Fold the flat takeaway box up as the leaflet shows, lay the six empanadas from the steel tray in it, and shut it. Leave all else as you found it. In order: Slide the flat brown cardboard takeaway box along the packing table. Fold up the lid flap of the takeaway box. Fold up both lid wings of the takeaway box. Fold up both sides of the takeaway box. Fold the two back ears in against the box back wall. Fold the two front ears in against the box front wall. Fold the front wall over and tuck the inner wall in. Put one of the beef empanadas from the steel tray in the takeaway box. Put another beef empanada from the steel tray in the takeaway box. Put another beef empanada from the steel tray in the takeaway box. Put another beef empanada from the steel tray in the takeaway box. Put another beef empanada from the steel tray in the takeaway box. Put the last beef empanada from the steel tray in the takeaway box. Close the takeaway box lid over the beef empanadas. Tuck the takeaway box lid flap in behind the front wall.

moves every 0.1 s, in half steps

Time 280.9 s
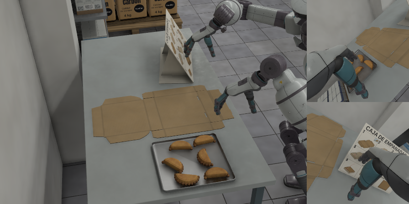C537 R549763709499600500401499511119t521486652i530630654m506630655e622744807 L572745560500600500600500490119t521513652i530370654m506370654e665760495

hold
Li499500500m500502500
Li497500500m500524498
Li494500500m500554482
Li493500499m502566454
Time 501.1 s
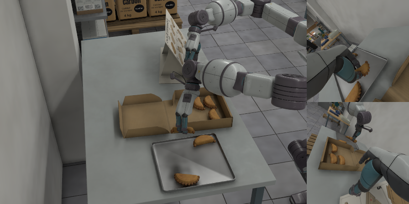C537 R536764682490597479462477410067t521499653i522618654m509554593e641727779 L520773569497600494530507595010t522457653i530426654m506426654e609696520

L546494571500554500500t500498500i500502500e521470478
L551502579500560500500e519478477
L554504578501560498500t500496499i500503499e517486477
L554504578501560498500t500496499e516486480
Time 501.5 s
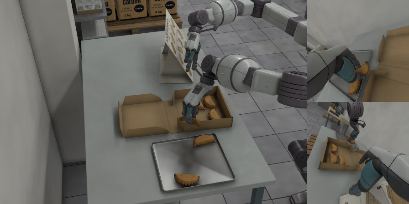C537 R536764682490597479462477410067t521499653i522618654m509554593e641727779 L530773585495600494567508574013t521459654i530426655m506426655e612691516

L551506579503560499500t500497499i500502500e514492480
L550504581503560499500e512498479
L551504579503560499500e512498481
L552504578503560499500e511498483
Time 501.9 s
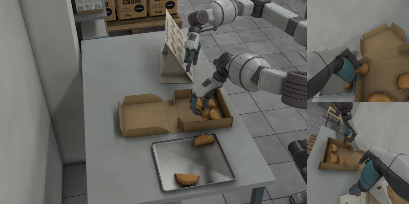C537 R536764682490597479462477410067t521499653i522618654m509554593e641727779 L541774602493600496592508539015t521460654i530425655m506426655e615689513

L548504572503556499500t500496499e508502486
L536502557503542499500
L521502536503528499500
L509502516
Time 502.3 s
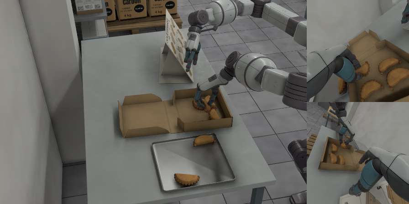C537 R536764682490597479462477410067t521499653i522618654m509554593e641727779 L548774612493600498599507512015t521461654i530425655m506426655e616690511

hold
L500500500502500501500
Li500502499m500501500
hold
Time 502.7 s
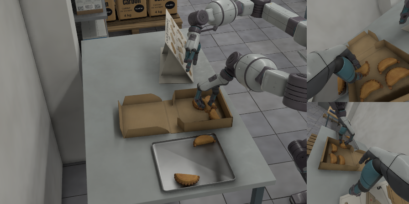C537 R536764682490597480462477410067t521499653i522618654m509554593e641727779 L548774613493600499599508512015t521460654i530425655m506426655e616690511

hold
hold
hold
hold
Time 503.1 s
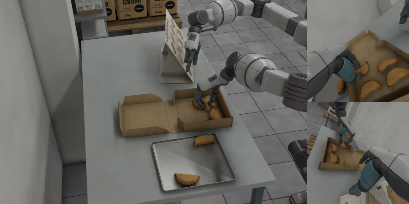C537 R536764682490597480462477410067t521499653i522618654m509554593e641727779 L548775613493600499599507512015t521460654i530425655m506425655e616690511

hold
hold
hold
L500532500
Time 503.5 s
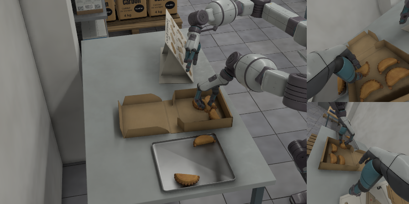C537 R536764682490597480462477410067t521499653i522618654m509554593e641727779 L548775613492600499599508512015t521460654i530425655m506425655e616690511

L500564500e483534504
L500578500501500498500e482536508
L499564502e486532503
L502552501e488530504
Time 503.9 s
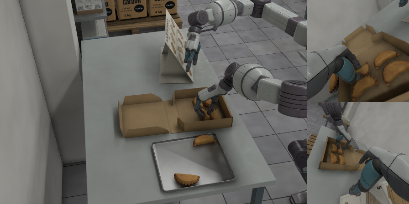C537 R536764682490597480462477410067t521499653i522618654m509554593e641727779 L548790613494600499599507512015t521460654i530425655m506425655e612697512

L500536500e492518505
L500524500t500498499i500501499m500501499e494512504
L500518500t501500500i500500499m500500499e496512500
L498512499t500505500i500496499m500496499
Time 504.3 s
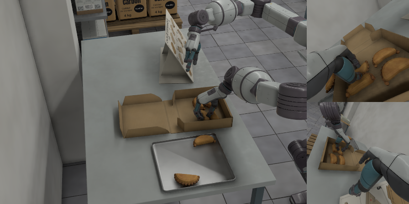C537 R536763682490597480462477410067t521499653i522618654m509554593e641727779 L548793613493600499599507512015t521458653i530424655m506423655e611700512

L498510499t500503500i500499500m500499499
L497508501t500506500i500497500m500497499
L496506500t500506501
Lt500510501i499494500m500494500
